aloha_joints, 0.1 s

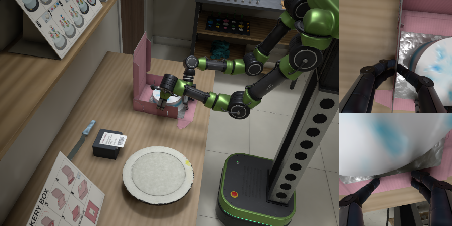R joints -18 18 79 38 -88 119, 527 0 21, -16 -1 -99, -11 -99 3, 66, tips 0 -42 146, 12 41 147, -12 40 147. L joints -2 24 78 39 -88 92, 658 129 67, 21 0 -98, 1 -100 0, 0, tips 0 7 144, 12 -6 146, -12 -6 146. Torso joints 638. Base. Camera 360 1401 1221, 14 -72 -68, -97 -24 5
[-0.043, 0.415, 1.365, 0.684, -1.530, 1.608, 0.00, 0.000, 0.007, 0.144, 0.012, -0.006, 0.146, -0.012, -0.006, 0.146, -0.310, 0.319, 1.386, 0.667, -1.535, 2.081, 0.52, 0.000, -0.042, 0.146, 0.012, 0.041, 0.147, -0.012, 0.040, 0.147, 0.638, 0.000, 0.000, 0.000]

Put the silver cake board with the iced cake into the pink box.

[-0.043, 0.414, 1.355, 0.685, -1.528, 1.603, 0.00, 0.000, -0.011, 0.134, 0.012, 0.013, 0.136, -0.012, 0.009, 0.139, -0.293, 0.388, 1.283, 0.670, -1.519, 2.034, 0.52, 0.000, -0.042, 0.146, 0.012, 0.040, 0.147, -0.012, 0.041, 0.147, 0.638, 0.000, 0.000, 0.000]
